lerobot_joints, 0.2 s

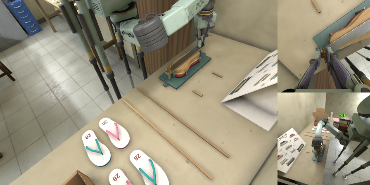R joints 26 109 -78 124 -68 89 134, 519 244 103, 0 0 -100, -56 -83 0, 16. Torso joints 617. Base. Camera 917 -437 632, -57 33 -76, 66 74 -17
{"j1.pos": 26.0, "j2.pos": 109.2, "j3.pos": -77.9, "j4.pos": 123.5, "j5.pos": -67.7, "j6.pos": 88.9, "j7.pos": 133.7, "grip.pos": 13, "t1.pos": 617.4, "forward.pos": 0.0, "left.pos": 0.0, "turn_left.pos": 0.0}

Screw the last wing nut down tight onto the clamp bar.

{"j1.pos": 26.8, "j2.pos": 113.0, "j3.pos": -79.9, "j4.pos": 123.6, "j5.pos": -65.6, "j6.pos": 85.1, "j7.pos": 159.5, "grip.pos": 7, "t1.pos": 618.1, "forward.pos": -0.2, "left.pos": -0.1, "turn_left.pos": 0.0}
